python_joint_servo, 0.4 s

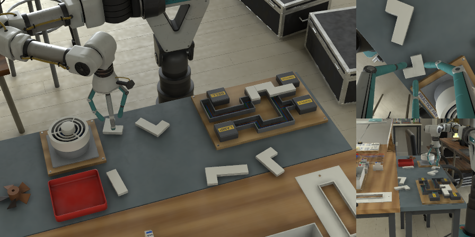R joints 100 87 -89 137 -86 93 -67, 304 -293 46, -1 1 -100, 45 -89 -1, 50, tips 0 -31 200, 27 16 200, -28 16 200. Torso joints 276. Camera 1679 -415 1372, -69 17 -70, 27 96 -3
arm.servo_j([1.739, 1.515, -1.557, 2.391, -1.503, 1.624, -1.165])
arm.gripper.move(0.050)
arm.move_thumb(0.000, -0.031, 0.200)
arm.move_index(0.027, 0.016, 0.200)
arm.move_middle(-0.028, 0.016, 0.200)
torso.move(0.276)

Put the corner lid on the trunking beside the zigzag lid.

arm.servo_j([1.713, 1.550, -1.569, 2.383, -1.539, 1.607, -1.184])
arm.move_thumb(0.000, -0.032, 0.200)
